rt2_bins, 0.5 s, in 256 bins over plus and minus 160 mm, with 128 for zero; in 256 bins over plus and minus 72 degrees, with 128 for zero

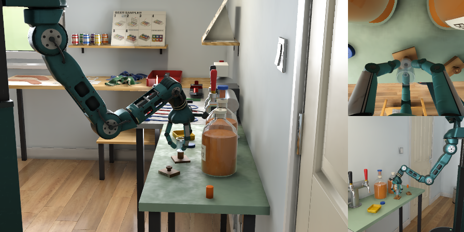R 561 -29 60, 0 0 -100, -93 -36 0, 30, tips 0 -23 152, 20 11 152, -20 12 152. Base. Camera -386 -1397 573, 54 81 -23, 83 -55 1

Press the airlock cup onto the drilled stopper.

0 132 121 178 128 128 124 233 128 135 121 121 124 119 136 124 118 128 128 128
